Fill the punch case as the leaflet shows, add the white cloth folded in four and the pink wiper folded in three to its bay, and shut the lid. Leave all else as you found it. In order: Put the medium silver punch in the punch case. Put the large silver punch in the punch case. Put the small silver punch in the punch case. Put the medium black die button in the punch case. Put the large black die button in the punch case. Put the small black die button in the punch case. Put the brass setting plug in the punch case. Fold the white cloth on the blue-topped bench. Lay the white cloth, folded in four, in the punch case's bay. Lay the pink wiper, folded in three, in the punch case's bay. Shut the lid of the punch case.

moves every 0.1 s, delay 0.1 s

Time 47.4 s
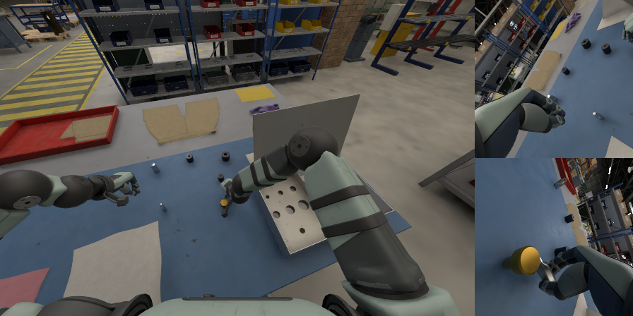C549 R489662339518597517435499576017t513523604i519552605m506552605r491536547e535557304 L412620317500600503500503400000t513465605i520459605m506458605r492465551e372574240 E500549

R501467499t501518494i499492497m499491496
R501467499t501519494i499491497m500490496
R502467500
R502470500500502502500
R502474500500504505500
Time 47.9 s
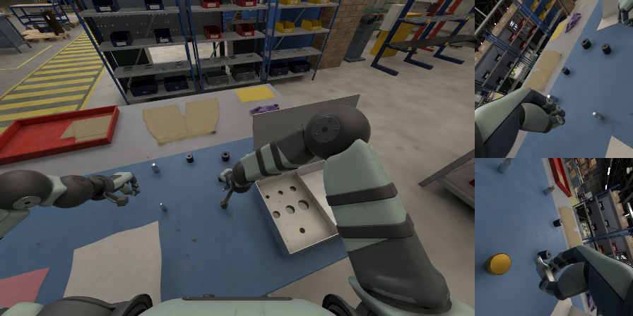C549 R490645340518597517435499576016t513523604i520551605m506552605r491536547e539544300 L412620317500600503500503400000t513465605i520459605m506458605r492465551e372574240 E500549

R503482500500506509500
R503491501501508512500
R503497501501510514500e519508506
R503499500500510515500
R504499500500510515500
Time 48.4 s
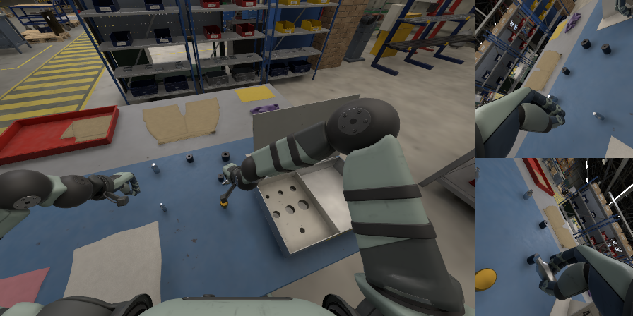C549 R490639340501599516448487584016t512523604i520551605m506552605r491536547e547540300 L412620317500600503500503400000t513465605i520459605m506458605r492465551e372574240 E500549

R504499500501510514500
R503500500501510514500
R503500499501510515500
R503500500501510514500
R503500500501510514500
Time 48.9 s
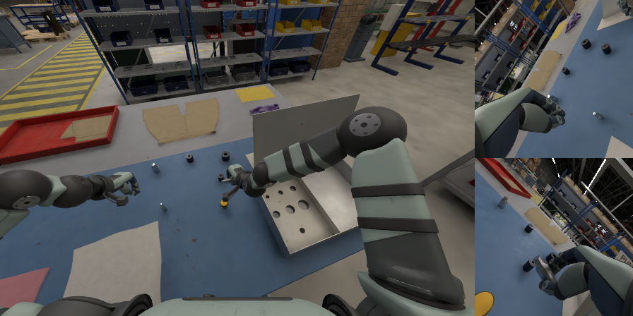C549 R491639341478596519470475592016t512523604i520551605m506552605r491536547e555545302 L412619317500600503500503400000t513465605i520459605m506458605r492465551e372574240 E500549

R503500499501510515500
R504500500501510515500
R503500500500510514500
R503500499500510514500
R502500499501510515500
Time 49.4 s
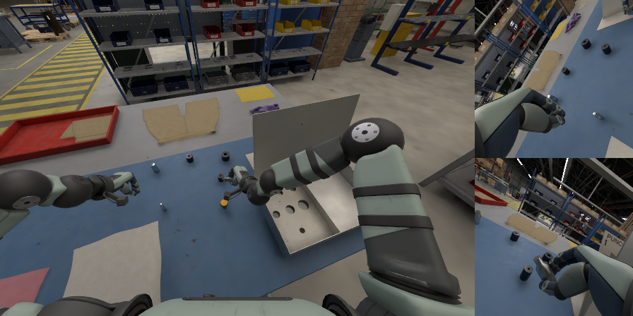C549 R491639342458587526495470595016t512523604i520551605m506552605r491536547e561552304 L412619317500600503500503400000t513465605i520459605m506458605r492465551e371574240 E500549

R503500500501510515500
R503500500501510514500
R503500499501510514500
R503501499501510514500
R502500500501510514500t502519494i499493498
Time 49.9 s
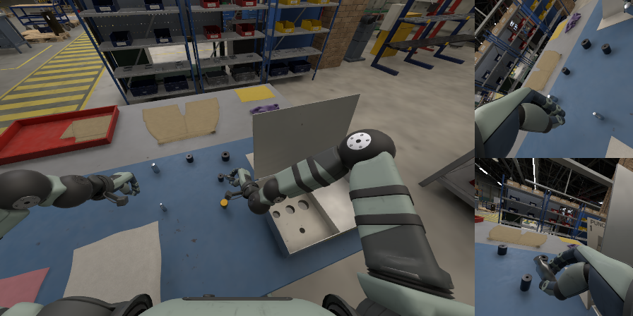C549 R492639342442573536522471593016t512523604i520551605m506552605r491536547e564560306 L412619317500600503500503400000t513465605i520459605m506458605r492465551e371574240 E500549

R502500500501510515500
R502501499501510515500
R502501499501510514500
R502501499500510514500
R502500499501510514500
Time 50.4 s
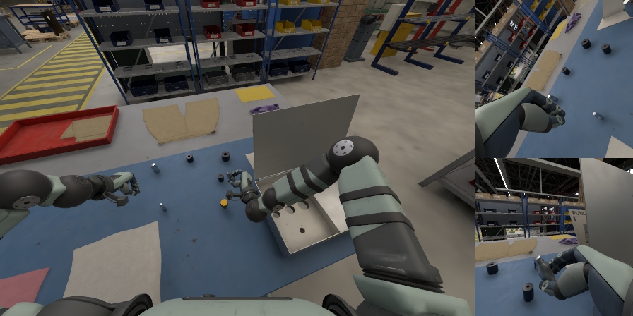C549 R492640343433556549546479586016t512523604i520551605m506552605r491536547e561566307 L412619317500600503500503400000t513465605i520459605m506458605r492465551e372574240 E500549

R502500499501510515500
R502501500501510515500
R502502500501510514500
R501504499501510514500
R501508499501509514500
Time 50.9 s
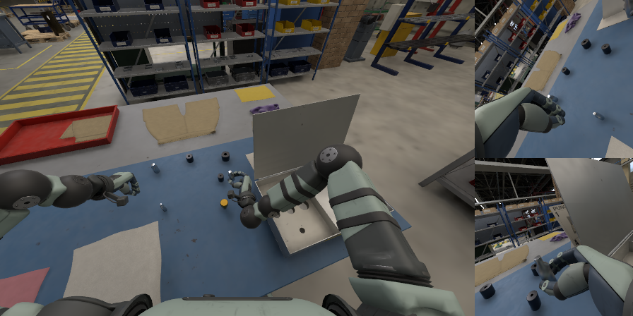C549 R493640344431537563565493576016t512523604i520551605m506552605r491536547e557573308 L412619317500600503500503400000t513465605i520459605m506458605r492465551e372574240 E500549

R501517499500506509500m499489495
R502526500500503504500
R502532499
R501533499
R501530499
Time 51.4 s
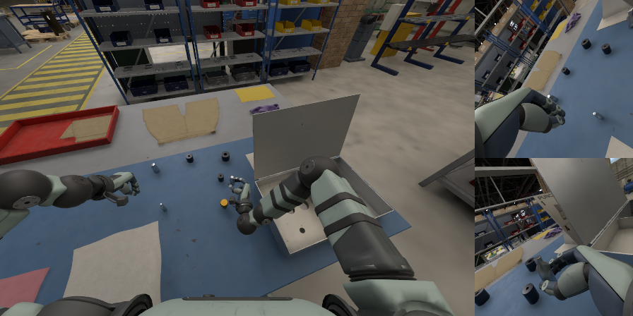C549 R493652344433529568571500570016t512523604i520551605m505552605r491536547e550582308 L412619317500600503500503400000t513465605i520459605m506458605r492465551e372574240 E500549

R501524499
R502514498
R502505498
R501500499
hold
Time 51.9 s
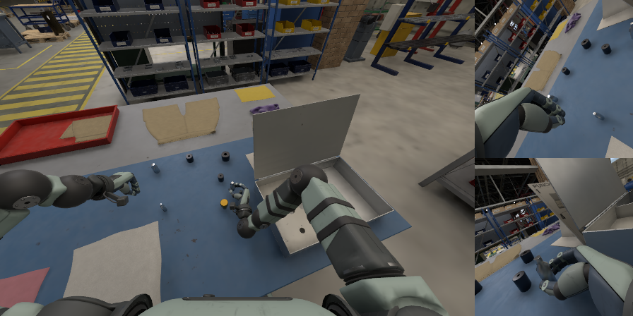C549 R493661344432529568571500570016t512523604i520551605m505552605r491536547e545590307 L412619317500600503500503400000t513465605i520459605m506458605r492465551e372574240 E500549

hold
hold
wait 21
R501507499
R501514499
R501511499
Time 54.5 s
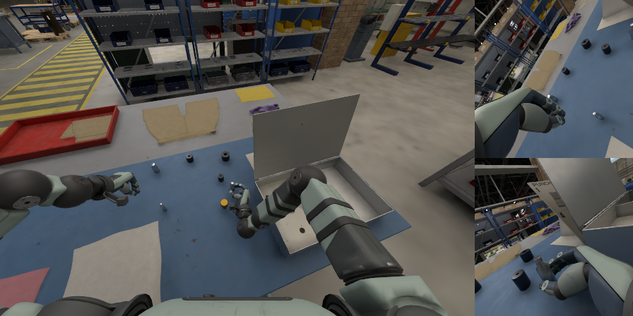C549 R493664344433529568571500570016t512523604i520551605m505552605r491536547e545591307 L412619317500600503500503400000t513465605i520459605m506458605r492465551e372574240 E500549

hold
hold
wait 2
R501501499t503519494
R501504499
R501505498
